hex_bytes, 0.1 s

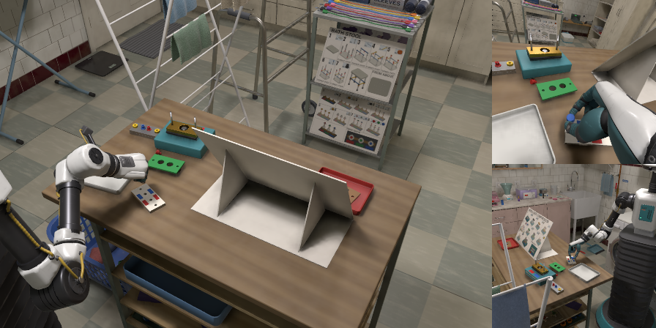R -324 930 1041, -7 91 40, 92 -10 38, 3, tips 15 34 124, 15 61 125, 7 44 64, -10 42 57, -22 41 52. Base. Camera 993, 0 65 76, 100 1 0

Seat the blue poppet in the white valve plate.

7AF81A7EA7B885E8B1FFF800800800800800800800800800800800800800800800800800800
